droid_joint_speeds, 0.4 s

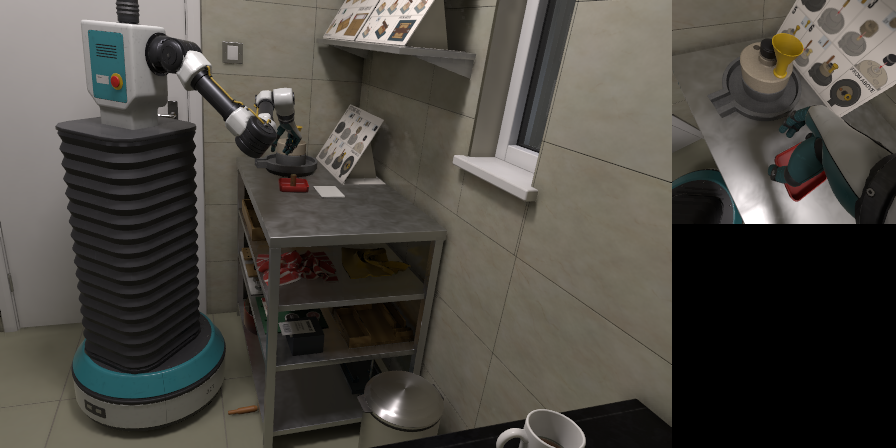R joints -6 53 129 48 -80 53, 391 -319 973, -14 33 -93, 94 -26 -23, 54, tips 15 12 124, 23 81 125, 6 81 125, -10 40 66, -22 39 59. Torso joints 406. Base. Camera -1176 -1222 1390, 86 35 -36, 41 -91 8

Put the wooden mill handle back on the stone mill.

[-0.19, 0.34, 0.08, 0.43, -0.01, -0.42, 0.43, 0.000, 0.000, 0.000, 0.000, 0.000, 0.000, 0.000, 0.000, 0.000, 0.000, 0.000, 0.000, 0.000, 0.000, 0.000, 0.000, 0.000, 0.000, 0.000]
